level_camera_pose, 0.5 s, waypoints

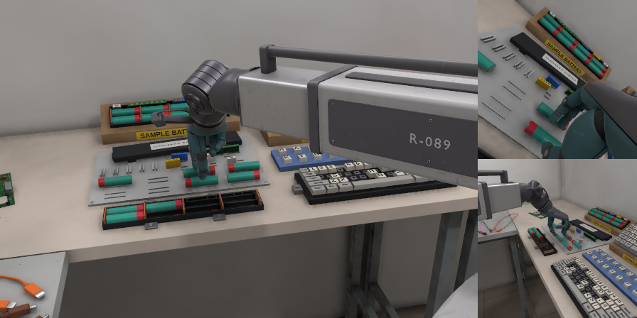R -91 462 896, 0 100 0, -17 0 99, 28, tips 15 26 122, 24 69 123, 6 69 122, -8 31 79, -18 32 70. Base. Camera 494, -2 44 90, 100 4 0
R477615474500600500483500599028t500500500i500500500m500500500r500500500l500500500 B500500500

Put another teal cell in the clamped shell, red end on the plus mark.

R477621474500600500483500599028t500501500i500499500r500500499
